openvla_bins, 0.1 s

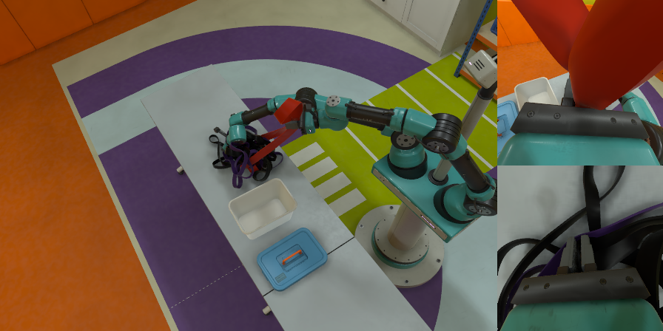R -120 -87 2185, -35 33 88, 41 -79 46, 8. L 158 -169 1616, -95 8 30, 10 -85 52, 12. Camera 1805, -10 -53 -84

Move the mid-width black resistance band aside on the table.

128 128 128 128 128 128 0 128 122 117 128 126 128 18
